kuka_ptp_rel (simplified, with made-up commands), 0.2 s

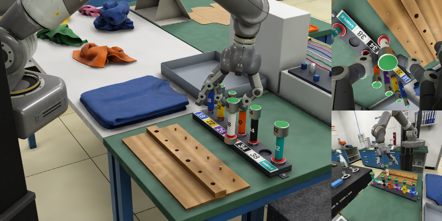R joints 65 47 28 86 -38 67 -155, 484 -422 200, -2 11 -99, -24 96 11, 30, tips 0 -27 174, 30 95 176, 0 27 177, -30 95 176. Torso joints 863. Base. Camera -796 -890 879, 78 42 -46, 47 -88 -2

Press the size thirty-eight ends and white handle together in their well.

PTP_REL {A1 -1.81, A2 6.16, A3 -1.51, A4 -11.37, A5 -1.51, A6 5.81, A7 -3.67}
GRIP(14.6)
